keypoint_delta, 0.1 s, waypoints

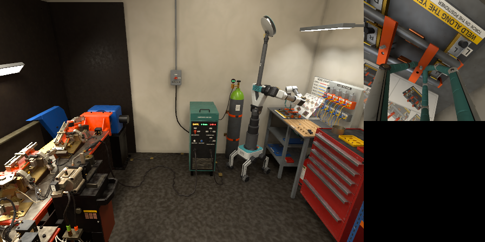R 1548 914 2845, 20 98 0, 2 0 100, 13, tips 0 -26 198, 3 5 197, -4 5 197. Base. Camera 1830, 0 36 93, 100 0 0

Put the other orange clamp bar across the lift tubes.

R499506500500500495501500504t500524492i477484487m523484487 B500500500
